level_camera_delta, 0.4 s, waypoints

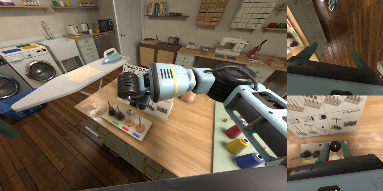R -8 367 349, 21 86 46, 92 -1 -39, 36. L -415 255 94, 0 100 0, -86 0 -51, 110. Base. Camera 566, 0 67 74, 100 0 0

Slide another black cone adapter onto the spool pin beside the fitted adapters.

R420508491501516500464 L500500500500500500500 B500500500
